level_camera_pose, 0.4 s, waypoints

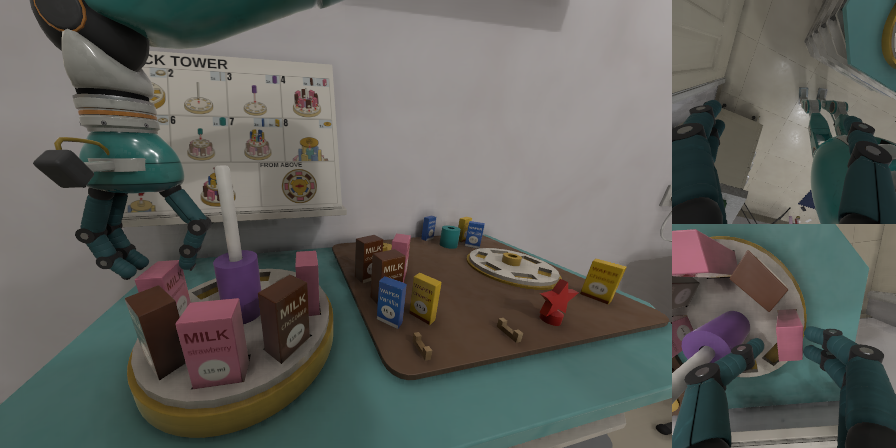R -219 128 251, -1 100 1, -99 -1 -15, 43, tips 0 -30 145, 12 29 146, -12 29 147. L -384 -59 -111, 0 100 0, 82 0 57, 126, tips 0 75 145, 12 -74 147, -12 -74 147. Base. Head -35 18. Camera 263, 0 31 95, 100 0 0
R445532313499600501401499485043t500500500i500500500m500500500 L404485222500600500582500557126t500500500i500500500m500500500 B500500500 E500500

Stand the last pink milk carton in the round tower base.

R466527304497600502400497506062t500490500i500510500m500510500 E501500
